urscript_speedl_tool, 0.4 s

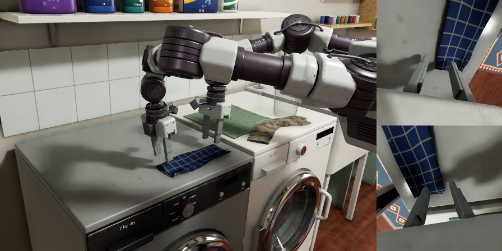R 94 464 1052, -5 99 -12, -67 5 74, 45. L -61 464 911, 13 99 6, 67 -5 -74, 45. Camera 1345, 1 36 93, 100 -3 0

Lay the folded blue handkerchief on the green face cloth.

speedl(in_tool([-0.009, 0.005, 0.059, 0.01, -0.03, -0.01]), a=5) # right
rq_move(145) # right
speedl(in_tool([-0.007, 0.001, 0.060, -0.01, 0.00, -0.02]), a=5) # left
rq_move(145) # left
